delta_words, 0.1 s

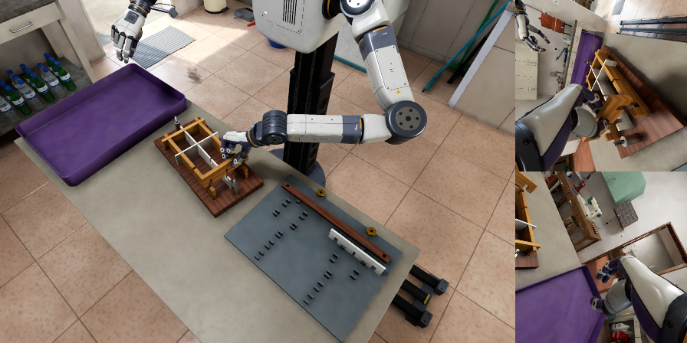R -442 619 944, -41 88 -24, -12 -31 -94, 37, tips 15 21 124, 24 72 125, 6 73 125, -10 40 66, -21 39 60. L -89 775 616, -38 87 -31, 62 0 -79, 7, tips 15 -35 124, 24 -57 125, 6 -57 125, -10 -43 56, -22 -41 51. Base. Camera 905, -1 80 60, 100 1 0

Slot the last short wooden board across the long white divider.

R right 0 open 1t500500500i500500500m500499500r500500500l501500499 L down 7 tipnear 2 cw 1 tipleft 1 close 7t502484494i499508497m499509496r500501500l501500500 B500500500
